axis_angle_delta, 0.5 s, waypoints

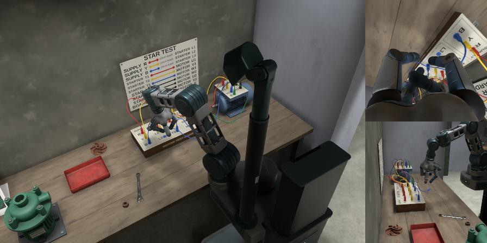R 537 197 932, 10 -22 -97, 97 -19 14, 0, tips 0 -35 157, 20 0 157, 0 -24 98, -20 0 157. Base. Camera -532 624 2006, 67 -32 -67, -49 -87 -7

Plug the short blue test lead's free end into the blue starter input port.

position: -3.0 -14.4 -2.6; rotation: 0.11 0.25 0.96 33.4; thumb: 0.0 0.0 0.0; index: 0.0 0.0 -0.1; middle: 0.0 0.0 0.0; ring: 0.0 0.0 0.0
